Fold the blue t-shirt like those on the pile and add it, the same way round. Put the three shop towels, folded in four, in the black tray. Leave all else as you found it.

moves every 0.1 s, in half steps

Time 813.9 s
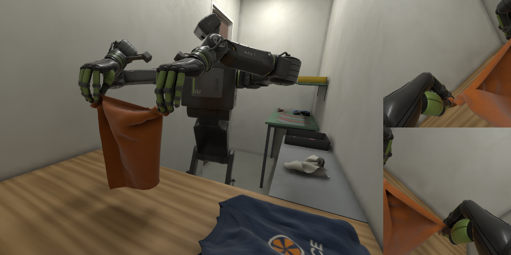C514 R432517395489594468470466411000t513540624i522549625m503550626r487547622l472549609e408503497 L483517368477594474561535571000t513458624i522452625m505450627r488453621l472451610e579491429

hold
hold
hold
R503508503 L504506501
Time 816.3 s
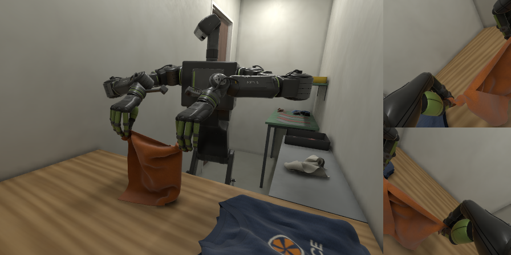C514 R446550418494598482470481407000t513540624i522549625m503550626r487547622l472549609e404516507 L496549391488598486564519575000t513458624i522452625m505450627r488453621l472451610e593503430

R517530528506498497500 L517530528504500496500
R517530528504498499500 L517528528504500496500e509504503
R517528528504498499500 L516530530504500496500
R516528530506500500500 L516530530504500496500
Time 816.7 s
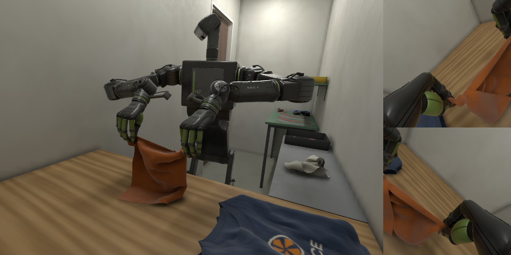C514 R450556424496599486471485406000t513540624i522549625m503550626r487547622l472549609e404518509 L499556397491599489564515575000t513458624i522452625m505450627r488453621l472451610e595505431

R514530528506500500500 L516530530506500497500
R517530528504498499500 L517528528506500497500
R517528528504498499500 L516530530504500496500
R516528530504498499500 L516530530503500497500
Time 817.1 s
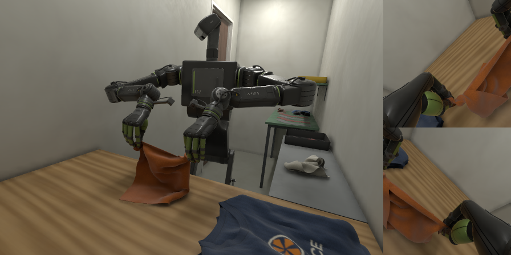C514 R453562430496599489471488405000t513540624i522549625m503550626r487547622l472549609e404522511 L502562403493599492564511576000t513458624i522452625m505450627r488453621l472451610e598508432

R516528530504500499500 L516530530503500497500
R516530530504500499500e500508506 L517528528503500497500
R517528528504498499500 L517528528503500497500
R517528528504498499500 L517528531503500497500
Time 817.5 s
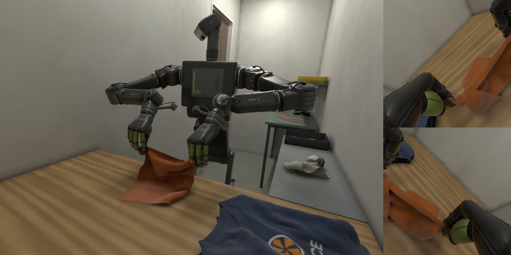C514 R456569436498600492472491404000t513540624i522549625m503550626r487547622l472549609e404524513 L505569409495600494565508576000t513458624i522452625m505450627r488453621l472451610e600512434

R517528528504498499500 L516528530503500497500
R516528530504498499500 L516528530503500497500t506466482e507508504
R516528530 L517528528503500497500
R516530530504500499500 L516528530503500497500
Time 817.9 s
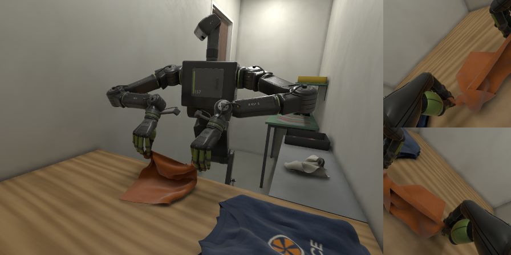C514 R460576443499600495473495404000t513540624i522549625m503550626r487547622l472549609e405527515 L509576416497600496565505576000t513458624i522451625m505450627r488453621l472451610e602514435

R516530530504498499500 L517530531504500496500
R517528528503498500500 L517528531
R516528530504498499500 L517528528504500499500
R516526527 L516526527504500499500
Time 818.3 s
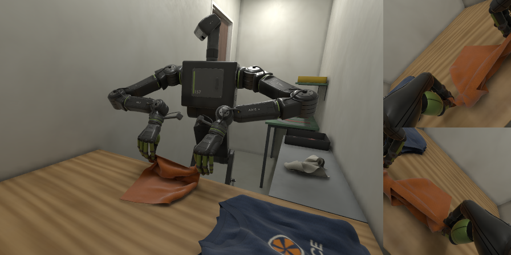C514 R463583449500600498474498403000t513540624i522549625m503549626r487547622l472549609e405530517 L512583422499600499565501576000t514458624i522451625m505450627r488453621l472451610e604518437

R513524524503500500500 L513524524503500497500
R511518520503500500500 L510518521
R510512515 L507514515501500499500
R506506508 L506506508
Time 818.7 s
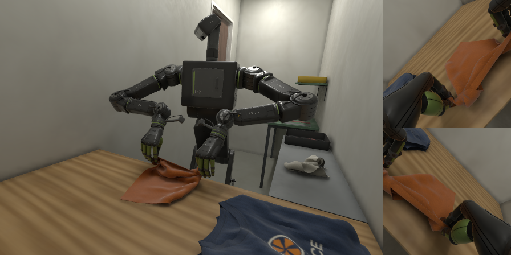C514 R465587452500600499474499403000t513540624i522549625m503549626r487547622l472549609e406533519 L514587425500600500565500576000t513458624i522451625m505450627r488453621l472451610e605521438

hold
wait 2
Lt505470485i497516492m500511494r499498501l500498500
Lt503489494i499498500m499498497r499489501l499491501
Lt502512500i500482502m498484499r499479501l499479501
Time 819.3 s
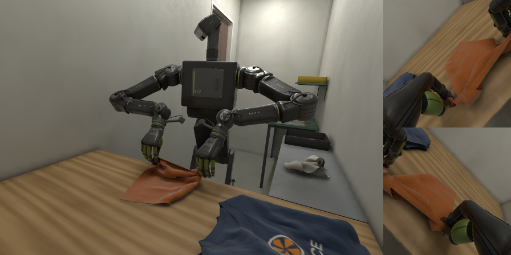C514 R465587452500600499474499403000t513540624i522549625m503549626r487547622l472549609e406533519 L514587426500600500565500576000t514457624i522450625m506448627r487449622l472448610e606521438

Lt501522501i500478500m498480499r500478500l500479500
Lt501525502i498481499m499484499r501486499l501489499
Lt500513500i499491498r501494499l502494499
Lt500503500i499498500l501496499
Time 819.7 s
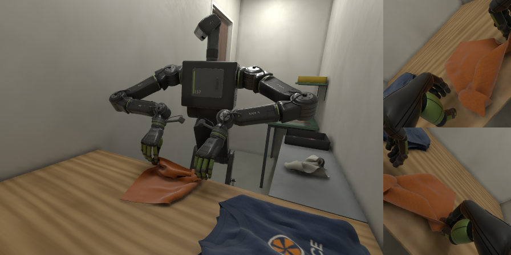C514 R465587452500600499474499403000t513540624i522549625m503549626r487547622l472549609e406533519 L514587426500600500565500576037t515479624i521427625m504428625r488428622l472428610e606521438

Lr500499500
hold
hold
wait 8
L501492501
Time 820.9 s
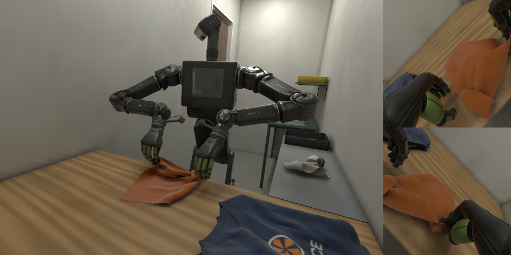C514 R465587452500600499474499403000t513540624i522549625m503549626r487547622l472549609e406533519 L514587426500600500565500576037t515479625i521428626m504427625r488427622l473425609e606521438

L503486503
L504476501
L504468501e503478494
L504466501
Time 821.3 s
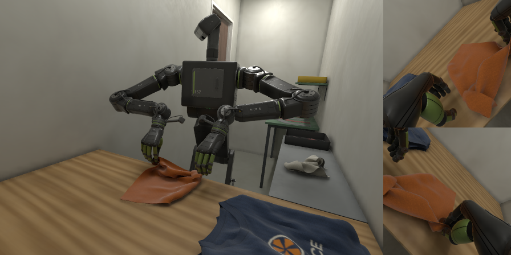C514 R465587452500600499474499403000t513540624i522549625m503549626r487547622l472549609e406533519 L515581426500600500565500576037t515479625i521428626m504427625r488427622l473425609e606518438

L506468503
L504474501
L503480503499502501500
L501488501
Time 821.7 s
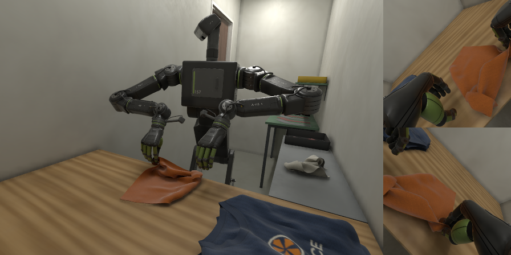C514 R465587452500600499474499403000t513540624i522549625m503549626r487547622l472549609e406533519 L516577426500600500565501576037t515479625i521428626m504427625r488427622l473425609e608515437

L501496501500500500500
hold
hold
R500488500 L503494497501500501500t500505500i500495500m500495500r500494500l500495500
R499476496499500501500 L507488493504500504500t500512500i500488500m500488500r500488500l501491500
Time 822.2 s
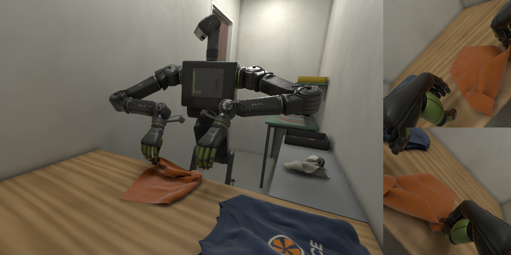C514 R465586452500600499474499403000t513540624i522549625m503549626r487547622l472549609e406533519 L516576426500600500565500576039t515480625i521426626m504426625r488426622l473424609e608515437

R500464492496500501500e496482487 L511482489504500507500
R501456487493500501500 L513480487506502508500
R500448486493502501500 L515478484509502508500l499497500
R500444486493502501500 L514476483510502510500l499497500
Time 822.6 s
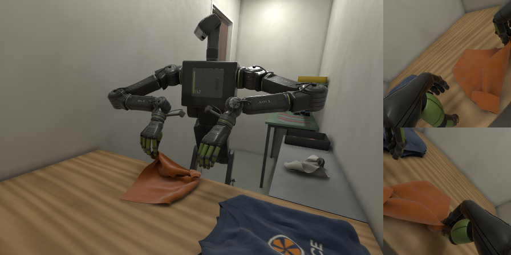C514 R465578449499600495474495404000t513540624i522549625m503549626r487547622l472549609e405530516 L518573423494600505566500575060t515491625i521416626m504416625r488416622l473415609e614512439

R498442484492500503500 L513476482509500511500
R498442484492500503500 L513476482509500511500
R498442484492502503500 L511478483510502510500
R500444486493502501500 L510478484510502510500
